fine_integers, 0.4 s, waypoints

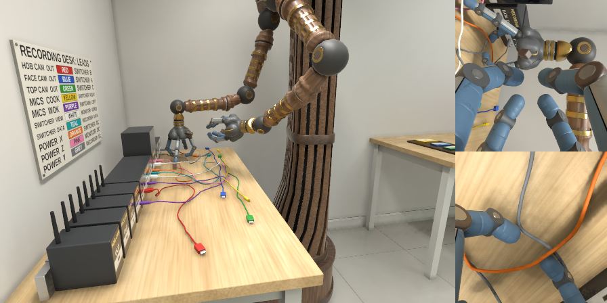R 594 13 28, -1 0 -100, 100 3 -1, 40, tips 0 -30 163, 146 0 157, 0 30 163, -146 0 158. L 391 165 207, 85 -50 -15, 45 56 69, 31, tips 0 25 179, 26 0 179, 0 -26 179, -26 0 179. Base. Camera 222 1488 436, 7 -97 -25, -100 -6 -3
59416,1267,2769,-21818,-22581,98,4000,0,-2984,16297,14593,10,15745,-19,2976,16316,-14580,-26,15757,39056,16477,20673,10461,13728,1828,3137,0,2538,17884,2550,-20,17907,-19,-2559,17864,-2570,-3,17917,0,0,0

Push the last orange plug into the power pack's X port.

59301,3782,1875,-21802,-22583,54,4317,0,-3184,16297,14580,10,15754,-24,3275,16316,-14542,-28,15784,39071,16467,20674,10467,13730,1830,3187,0,2534,17887,2536,-10,17909,-10,-2571,17862,-2548,5,17911,8,0,-1
